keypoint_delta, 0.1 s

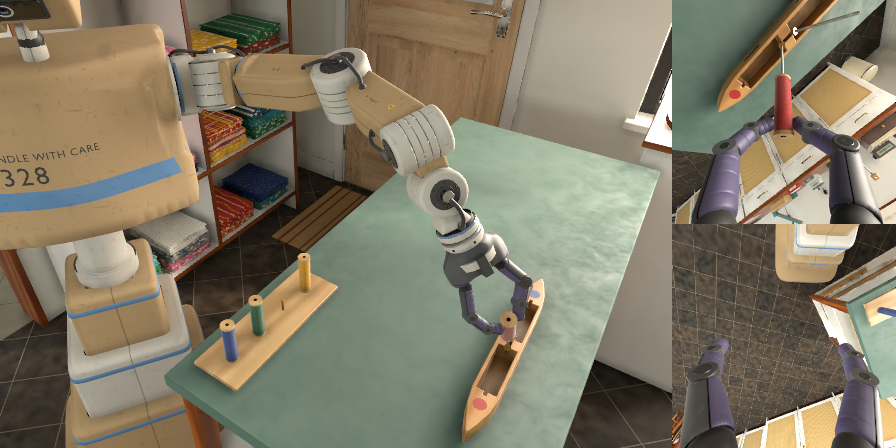R -502 419 444, 0 100 0, 92 0 39, 126, tips 0 -74 146, 0 74 147. L 258 567 529, 52 83 -21, 83 -43 35, 17, tips 0 17 145, 0 -17 146. Base. Camera 740, 1 60 80, 100 -1 0

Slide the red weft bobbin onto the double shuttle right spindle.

R500500500500500500500500500 L506518508487507495512494506t500485494i500524490 B500500500
